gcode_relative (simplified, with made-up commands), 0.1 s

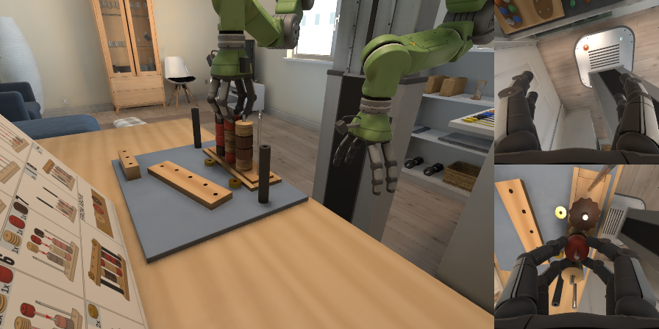R 370 -21 930, 1 0 -100, -98 -20 -1, 25, tips 19 -20 146, 18 21 146, -18 16 145, -18 -15 145. L 141 197 808, 0 0 -100, -26 -97 0, 126, tips 18 74 147, 18 -74 147, -18 -74 147, -18 74 147. Base. Camera 665 528 1095, -47 -77 -43, -85 52 0

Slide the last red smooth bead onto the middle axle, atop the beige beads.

T1 G91 G1 X0.1 Y0.1 Z3.5 A0.0 B0.0 C0.0 S27.3
T1 M100 (thumb) 0.3 -2.1 0.3
T1 M100 (index) 0.0 1.2 0.2
T1 M100 (middle) 0.0 1.9 0.2
T1 M100 (ring) 0.0 -1.7 0.0
